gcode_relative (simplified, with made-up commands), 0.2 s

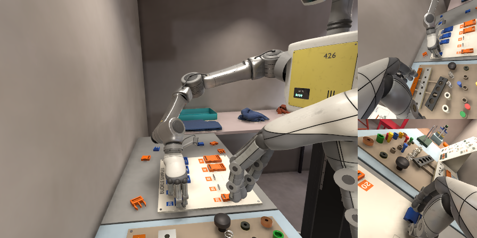R 637 -22 827, 2 -1 -100, 22 97 0, 33, tips 14 23 134, 26 73 136, 7 73 136, -12 47 60. L 602 343 1066, 0 0 -100, -50 86 0, 104, tips 9 10 133, 25 -112 135, 6 -113 135, -11 -113 131. Base. Camera 789 488 1224, -29 -93 -23, -95 30 -4

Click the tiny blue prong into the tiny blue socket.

T1 G91 G1 X0.1 Y-0.1 Z6.3 A0.0 B0.0 C0.0 S51.2
T1 M100 (thumb) -0.3 -4.5 0.1
T1 M100 (index) 0.0 6.4 0.0
T1 M100 (middle) 0.0 6.8 0.3
T1 M100 (ring) 0.5 -0.4 3.7
